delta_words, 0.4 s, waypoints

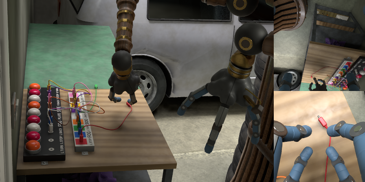R 26 800 1696, 10 79 60, 60 43 -67, 47, tips 0 -34 179, 33 0 179, 0 33 179, -34 0 179. L 287 563 1050, -9 98 19, -35 15 -93, 195, tips 0 110 179, 110 0 179, 0 -110 179, -110 0 179. Base. Camera 885, 4 42 91, 100 -10 0

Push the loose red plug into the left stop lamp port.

R right 53 down 6 near 8 tipaway 4 ccw 27 open 1t500500500i500499499m499500500r500500500 L right 0 B500500500
